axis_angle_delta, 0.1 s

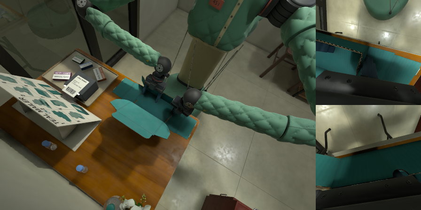R 547 -123 768, 42 -1 -91, 2 100 0, 80. L 550 44 774, -3 -20 -98, 2 98 -20, 0. Base. Camera 966 65 1565, -44 -14 -89, -51 85 12

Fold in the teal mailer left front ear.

right position: 0.1 0.0 -1.0; rotation: 0.46 0.76 -0.46 0.4
left position: -0.7 -4.3 -0.1; rotation: -0.81 0.58 0.00 7.8
